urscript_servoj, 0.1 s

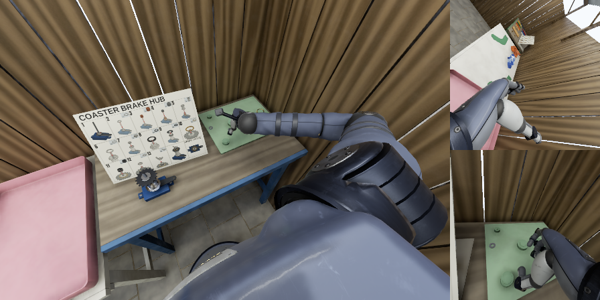R joints 21 66 -46 114 10 -66 110, 524 -380 959, 35 13 -93, 66 -74 15, 31, tips 16 15 107, 16 78 107, 7 44 74, -10 40 66, -22 39 60. L joints 28 16 24 143 -5 -95 114, 477 444 1338, 100 1 7, -2 -92 40, 96, tips 15 12 123, 21 -106 124, 4 -106 125, -13 -107 122, -28 -104 102. Torso joints 817. Base. Head -36 55. Camera 109 -43 1518, 47 -34 -82, -59 -80 0
servoj([0.3588, 1.1554, -0.7955, 1.9912, 0.1737, -1.1524, 1.9227]) # right
rq_move(174) # right
set_thumb([0.016, 0.015, 0.107]) # right
set_index([0.016, 0.078, 0.107]) # right
set_middle([0.007, 0.044, 0.074]) # right
set_ring([-0.010, 0.040, 0.066]) # right
set_little([-0.022, 0.039, 0.060]) # right
servoj([0.4829, 0.2793, 0.4275, 2.4915, -0.0912, -1.6608, 1.9852]) # left
rq_move(0) # left
set_thumb([0.015, 0.012, 0.123]) # left
set_index([0.021, -0.106, 0.124]) # left
set_middle([0.004, -0.106, 0.125]) # left
set_ring([-0.013, -0.107, 0.122]) # left
set_little([-0.028, -0.104, 0.102]) # left
set_torso([0.817])
set_base([0.000, 0.000, 0.0000])
set_head([-0.6359, 0.9532])

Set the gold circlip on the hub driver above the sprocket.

servoj([0.3110, 1.1697, -0.7472, 1.9159, 0.1588, -1.1467, 2.0424]) # right
rq_move(173) # right
set_ring([-0.010, 0.039, 0.066]) # right
set_little([-0.021, 0.039, 0.060]) # right
servoj([0.4826, 0.2792, 0.4274, 2.4906, -0.0918, -1.6600, 1.9855]) # left
set_base([0.000, 0.000, -0.0003])
set_head([-0.6335, 0.9536])
